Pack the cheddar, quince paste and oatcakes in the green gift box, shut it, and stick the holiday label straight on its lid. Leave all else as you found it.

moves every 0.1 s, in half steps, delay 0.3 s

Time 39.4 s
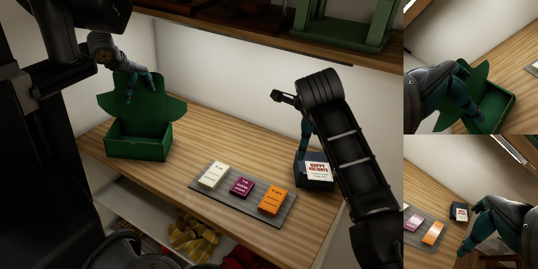C537 R566624404500600499557500582096t515488623i521606624m504606625r487607622e565612301 L447633483500600501444501417096t515512623i521394624m504394625r487393622e355629446

hold
R500494500500506500500 L513496490
R500482500500516500500 L531488477
R501470501500526500500 L556480460
R501460501500534500500 L575474450
R500456500500538500500 L585470443
R500454500500540500500 L586468442
R500460500500536500500 L585470440
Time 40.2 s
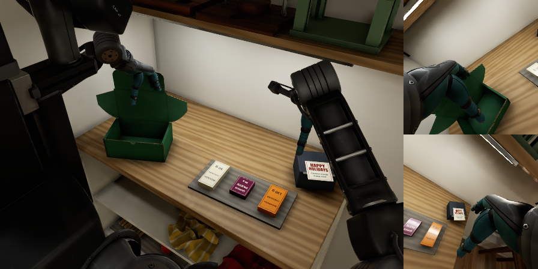C537 R566620404500600499565500576096t515488623i521606624m504606625r487607622e565611304 L453631479500600501444501417096t515512623i521394624m504394625r487393622e361629448

R499466501500530500500 L583470442e591474505
R500478500500520500500e496476516 L585470440e581454504
L585470440e568436503
L576474446e565442497
R500500500 L562478457e558458493
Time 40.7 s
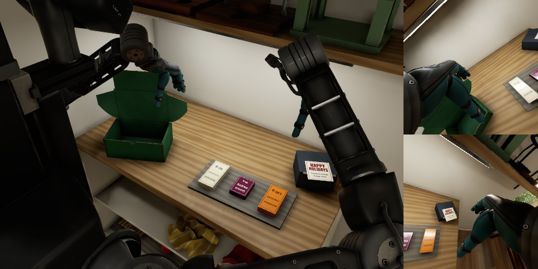C537 R566609404499600500587501550096t515488623i521606624m504606625r487607622e563605313 L477623463500600501444501417096t515512623i521394624m504394625r487393622e384625451

L541486473
L518494487
L503498497
hold
hold
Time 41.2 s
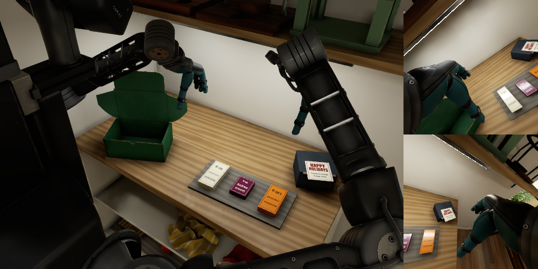C537 R566609404500600500587501548096t515488623i521606624m504606625r487607622e563603313 L492617452500600501444501417096t515512623i521394624m504394625r487393622e400614450

B500500504
B499500514
B497500529
B496500543
B495500556
B494501566
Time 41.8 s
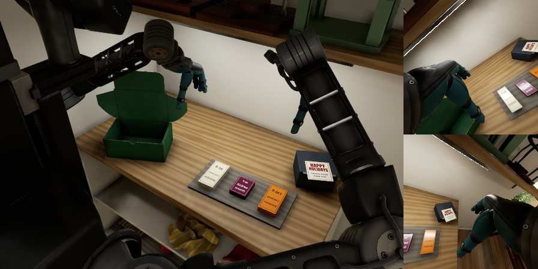C537 R565609406500600500587501550096t515488623i521606624m504606625r487607622e563603315 L491617453500600501445501417096t515512623i521394624m504394625r487393622e398613450

B493501573
B492501577
B492502579
B493502577
B494502572
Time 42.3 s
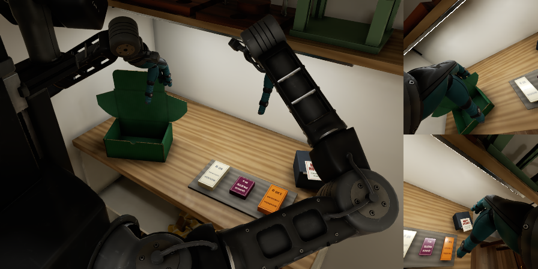C537 R545609430499600500575501566096t515488623i521606624m504606625r487607622e561603341 L462617461500600501463501407096t515512623i521394624m504394625r487393622e373614439

R501500499 B495502563
B496502553
B497502540
B498502526
B499501511
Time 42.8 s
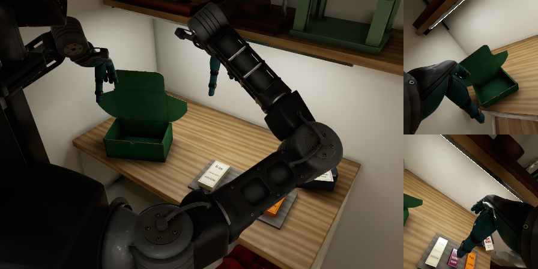C537 R512609454500600499555501583096t515488623i521606624m504606625r487607622e550603373 L424617463500600501488501401096t515512623i521394624m504394625r487393622e343614419

hold
hold
hold
hold
hold
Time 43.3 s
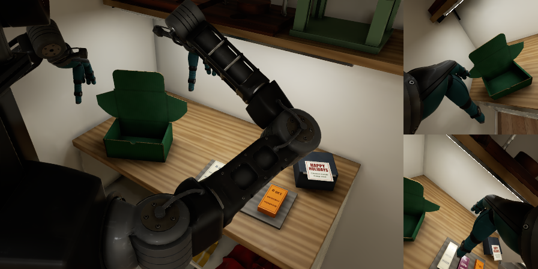C537 R500609460500600499548501588096t515488623i521606624m504606625r487607622e545603382 L411617462500600501496501400096t515512623i521394624m504394625r487393622e334614411

hold
Re503488494
Re506474489
Re508464483
Re508460480
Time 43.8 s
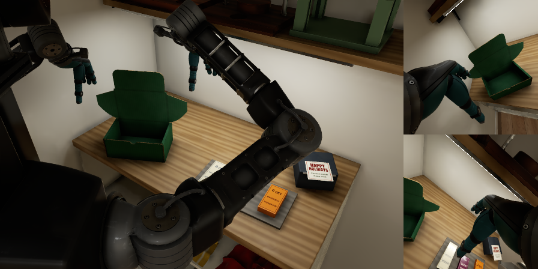C537 R500609460500600500548501588096t515488623i521606624m504606625r487607622e545603382 L412617462500600501496501400096t515512623i521394624m504394625r487393622e335613411

Re507458479
Re506462480
Re503458480
Re500460483
Re500470486
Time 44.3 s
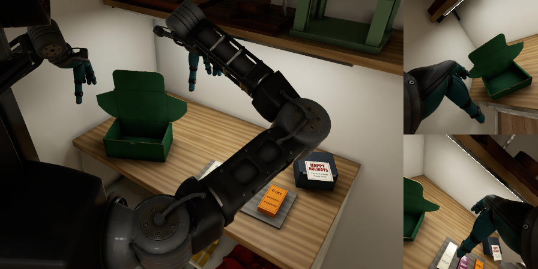C537 R500609460500600499548501588096t515488623i521606624m504606625r487607622e547595378 L411617462500600501496501400096t515512623i521394624m504394625r487393622e335614411

hold
hold
hold
R475500492497510520500 L500478500500508500500
R448500482492520542500 L500454500500518500500
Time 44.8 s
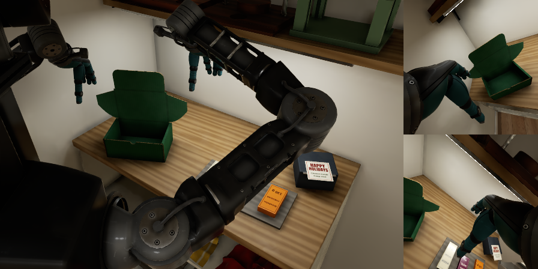C537 R500609460500600500548501588096t515488623i521606624m504606625r487607622e547587374 L412617462500600501496501400096t515512623i521394624m504394625r487393622e335614411

R419500473489530565500 L500428500500528500500
R404502466486536579500e507516499 L500416500500534500500
R395502461485540586500e514524491 L500410500500536500500
R395502461485542586500e518530487 L499412501501536499500
R405492465476544584500e514524489 L499424501501530499500
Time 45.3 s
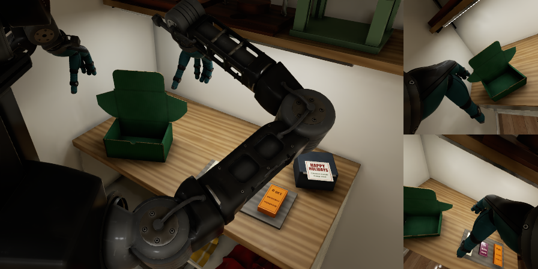C537 R487609456467594497558523579096t515488623i521606624m504606625r487607622e547588375 L411607462500600501482501402096t515512623i521394624m504394625r487393622e335610412

R416480471466544579500 L500440500500524500500
R428468476459544575500 L503466500500514500500
R433462479455546574500
R435460478452546574500
R436460479451544572500
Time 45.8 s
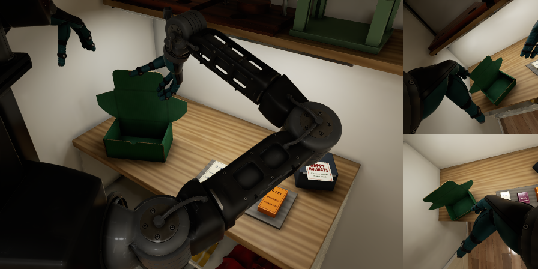C537 R460605448413549507547576546096t515488623i521606624m504606625r487607622e550594373 L412588462500600501457501410096t515512623i521394624m504394625r487393622e338600412

R443460486448542570500 L499500501
R455462495444540565500
R466464500439538564500e504508496
R473464504437536564500e503500494
R476462507435536562500e503502497
